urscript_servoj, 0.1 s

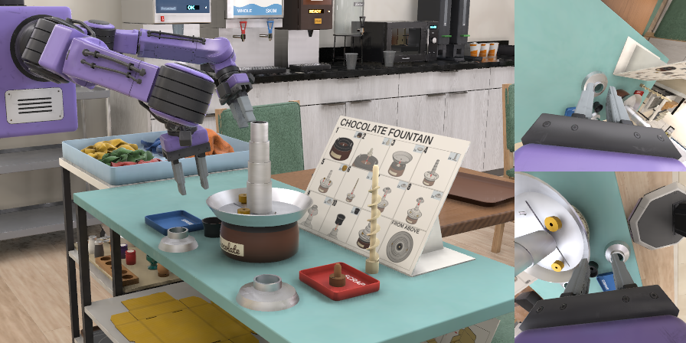R joints 62 67 97 138 -91 -98 24, 365 -194 155, 18 1 -98, -96 20 -18, 40. L joints 90 22 79 46 -31 -77 -133, 684 111 229, 9 -53 -84, 15 -83 54, 26. Torso joints 823. Base. Camera -310 -1543 537, 51 83 -23, 85 -53 0
servoj([1.0800, 1.1767, 1.6994, 2.4172, -1.5860, -1.7118, 0.4127]) # right
rq_move(146) # right
servoj([1.5627, 0.3810, 1.3753, 0.8014, -0.5388, -1.3473, -2.3226]) # left
rq_move(185) # left
set_torso([0.823])
set_base([0.000, 0.000, 0.0000])

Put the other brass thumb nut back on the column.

servoj([1.0328, 1.4015, 1.7541, 2.3396, -1.5996, -1.3121, 0.2877]) # right
servoj([1.5619, 0.3792, 1.3754, 0.7977, -0.5385, -1.3480, -2.3237]) # left
set_base([0.000, 0.000, -0.0003])
